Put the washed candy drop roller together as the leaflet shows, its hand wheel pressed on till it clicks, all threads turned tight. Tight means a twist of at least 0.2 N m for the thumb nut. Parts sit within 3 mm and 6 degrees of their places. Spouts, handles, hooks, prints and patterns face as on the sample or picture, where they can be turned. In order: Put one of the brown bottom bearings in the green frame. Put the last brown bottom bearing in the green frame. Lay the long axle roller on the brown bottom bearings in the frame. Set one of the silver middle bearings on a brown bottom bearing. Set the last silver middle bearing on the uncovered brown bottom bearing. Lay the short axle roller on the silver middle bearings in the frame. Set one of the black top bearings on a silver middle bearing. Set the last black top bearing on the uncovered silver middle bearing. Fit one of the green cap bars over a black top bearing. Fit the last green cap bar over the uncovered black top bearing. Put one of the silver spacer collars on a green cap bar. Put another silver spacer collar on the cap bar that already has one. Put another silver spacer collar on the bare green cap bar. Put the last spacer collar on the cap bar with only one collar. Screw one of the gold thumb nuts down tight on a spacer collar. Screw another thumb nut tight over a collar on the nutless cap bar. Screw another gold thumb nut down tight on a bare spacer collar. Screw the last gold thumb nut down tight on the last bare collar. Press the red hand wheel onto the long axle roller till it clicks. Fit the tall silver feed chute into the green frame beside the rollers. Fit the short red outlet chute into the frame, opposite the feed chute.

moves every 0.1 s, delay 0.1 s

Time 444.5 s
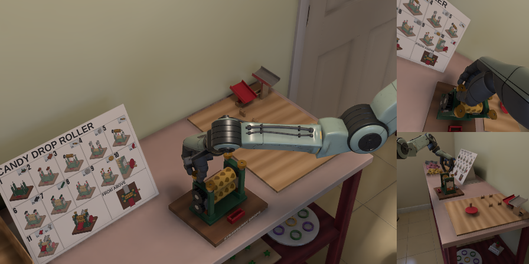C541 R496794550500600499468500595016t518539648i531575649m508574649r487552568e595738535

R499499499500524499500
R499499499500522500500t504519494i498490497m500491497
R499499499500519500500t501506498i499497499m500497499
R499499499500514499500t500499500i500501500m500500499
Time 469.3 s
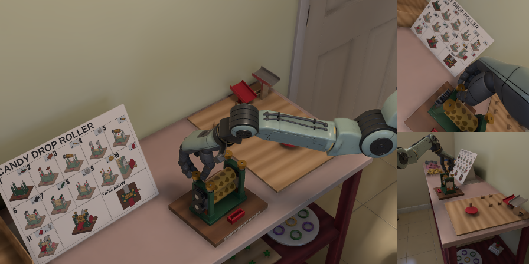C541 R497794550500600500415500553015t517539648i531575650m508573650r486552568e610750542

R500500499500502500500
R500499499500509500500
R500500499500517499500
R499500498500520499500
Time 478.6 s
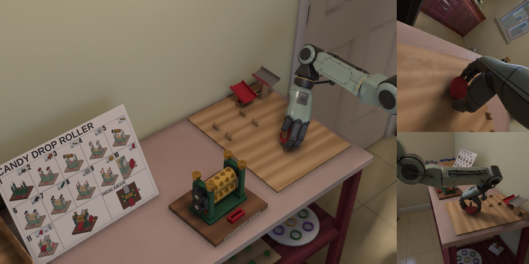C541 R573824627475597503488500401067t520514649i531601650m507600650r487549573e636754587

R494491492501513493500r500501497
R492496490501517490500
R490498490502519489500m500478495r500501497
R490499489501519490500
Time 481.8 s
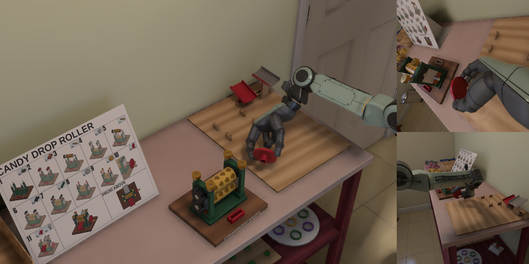C541 R548816594484546413426553542067t519514649i531601650m507600650r487552568e643762570

R497501490490519505500
R496501489490520505500
R495502487490519505500
R493503486491517505500
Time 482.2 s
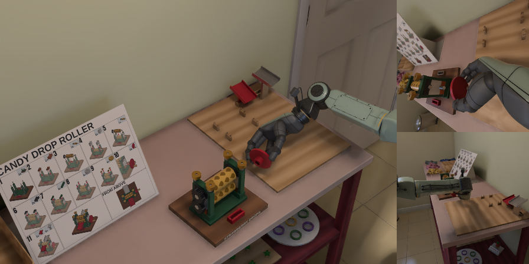C541 R545816589455530416437556554067t519514649i531601650m507600650r487552568e653766560

R488506483494513504500
R484509482497507502500
R485507485499503501500
R488503489
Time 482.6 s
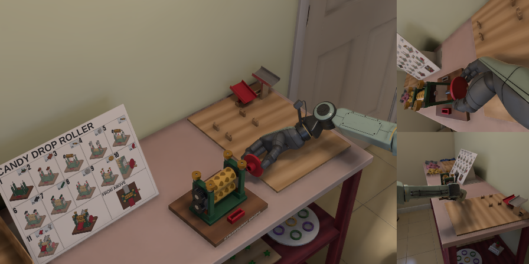C541 R539818582441521422443557559067t519514649i531601650m507600650r487552568e655767555

R494500494
R499499498
hold
hold
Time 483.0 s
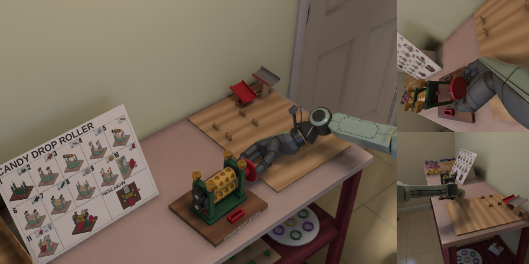C541 R536818579440521423443557559067t519514649i531601650m507600650r487552568e655767555

hold
hold
hold
R499500498500500499500
R498500496501499498500
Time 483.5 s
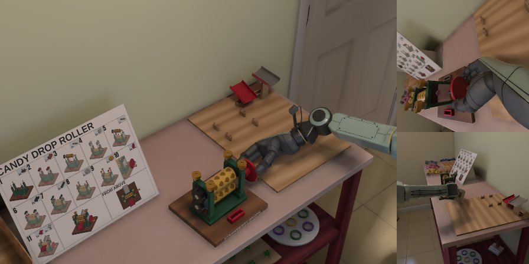C541 R536818579440521423443557559067t519514649i531601650m507600650r487552568e655767555

R496499494
R494499494
R495500495
R496500496
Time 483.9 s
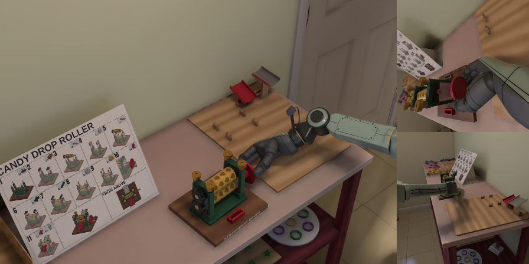C541 R534818577441523422444557559067t519514649i531601650m507600650r487552568e654767554

hold
hold
hold
R498500498
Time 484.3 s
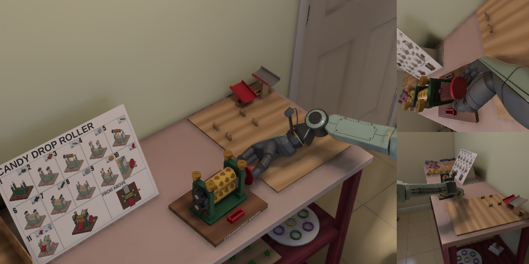C541 R533819576441523422444557559067t519514649i531601650m507600650r487552568e654767554

R495500495
R493499494
R493499494
R494500494
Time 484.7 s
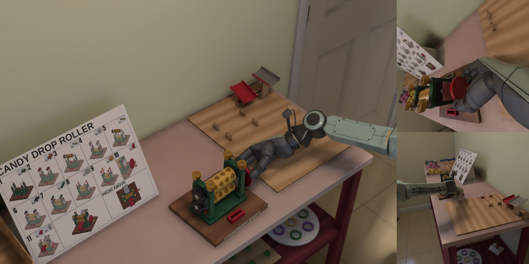C541 R531818574441523422444557559067t518514649i530600650m507600650r487552568e653767554

R494500493
R492500492t505543490m501478495
R491500491
R492500491
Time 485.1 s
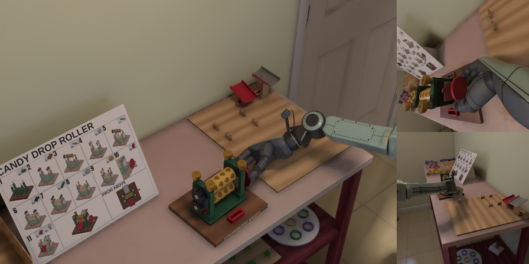C541 R530818574441523423444558560067t517513648i530600650m508600649r487552568e653766554

hold
R494500494
Ri499483498m499477495
R497499498i499483497m499479495
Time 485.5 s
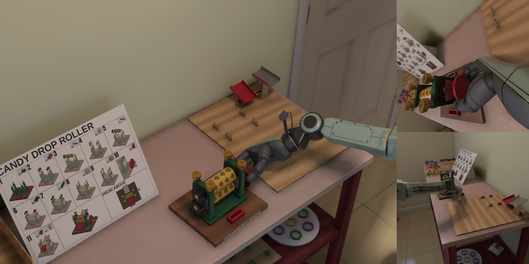C541 R529819572442524422444557560063t517515648i531596650m509599649r487551567e652766554

R496499497
R495499496
R493499494
R491499492
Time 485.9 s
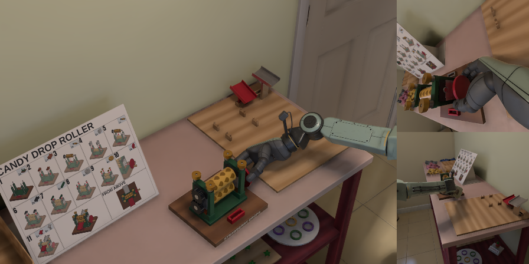C541 R529819572442524422444557560062t518515648i531595649m509598649r487551567e652766554

R490499491
R488498490
R487498489
R486498487
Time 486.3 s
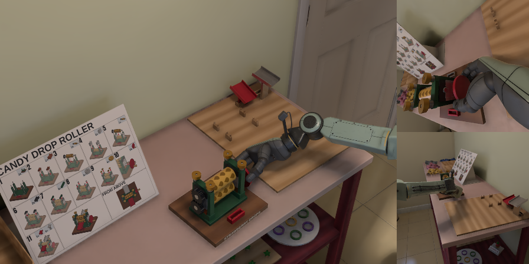C541 R529819572442525423445557561062t518515648i531595649m509598649r487551567e652766554

R486498487
hold
R486498487
hold
hold
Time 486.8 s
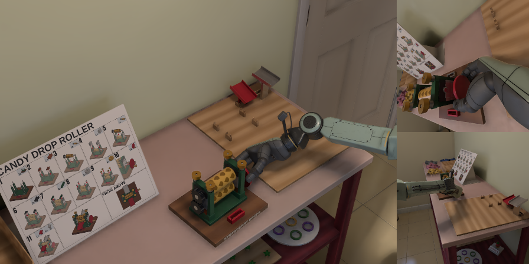C541 R529819572442526423445557561062t518515648i531594649m509598649r487551567e652766554

R488498489
R490498491
R493498494
R496498496
R498498499
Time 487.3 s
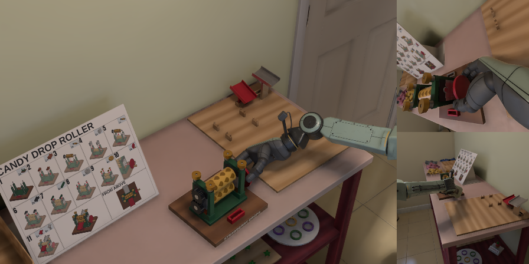C541 R529819572442526423445557561062t518515648i531595649m509598649r487551567e652766554

R501498502
R503498504
R505498506
hold
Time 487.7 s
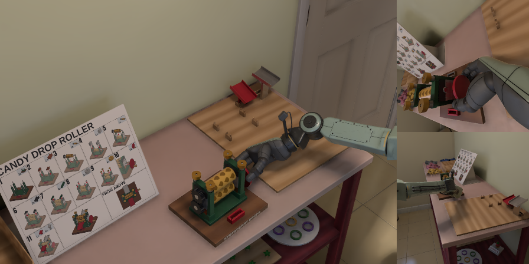C541 R530819572442525422444557560062t520515649i531595649m509598649r487551567e653766554

hold
R502498503499501501500
hold
Rt502541490i498483498
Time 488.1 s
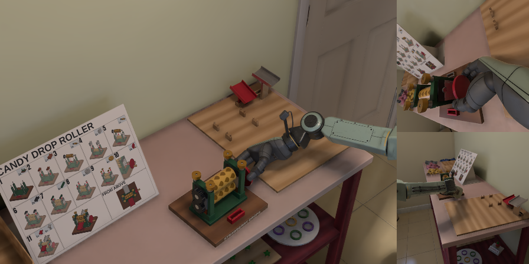C541 R530819573442525423444557560062t519515649i531595649m509598650r487551567e653767554

R501498503
R499498500
R497498498t501531494i498487499m499484497
R496499498t500511499i499496500m500495499
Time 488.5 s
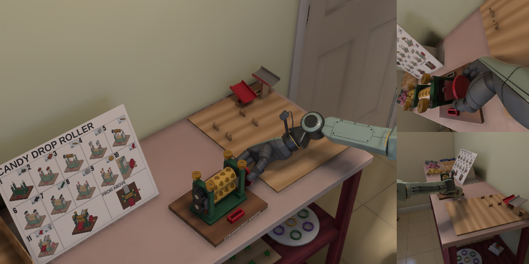C541 R530819573442525423445557560062t519516648i531596649m509598650r487551567e653767554

Rt500499500i501500500m501500500
Ri501500500m500501500
R498499499t501500500i500501500
Rt501500500m500501500
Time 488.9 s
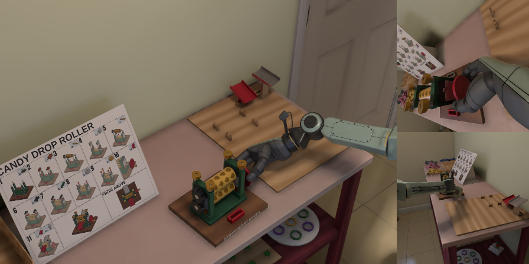C541 R529819572441524423445557560067t519512649i532597650m509600650r487551567e653766554

Rt501499500i500503500m500503500
R499499499t501494500i500507500m500507500r500498503
Rt501492500i499510500m500509499r500496505
Rt500495500i499505500m500505500r500498510
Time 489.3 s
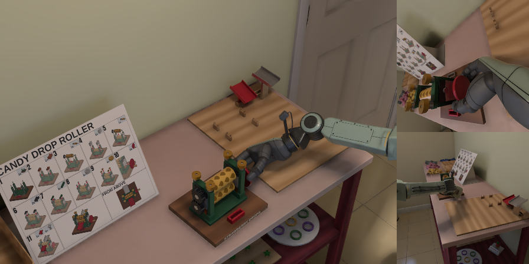C541 R529819572441524423444557560079t520507649i531605650m509607650r487549570e653766554

Rt500499500i499500500m499500500r500499510
Rt500501500i500498500m499497500r500500509
R499501500m500497500r499501508
R503500503t500501500m500498500r499502507
